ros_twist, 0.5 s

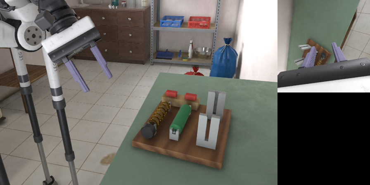R 658 -85 248, 58 5 -81, -52 -74 -42, 46. Camera 1025 -415 453, -55 71 -44, 80 60 -2

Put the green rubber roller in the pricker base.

twist: {linear: {x: 0.070, y: 0.224, z: -0.085}, angular: {x: 0.47, y: -0.06, z: -0.44}}
gripper: {position: 0.046}
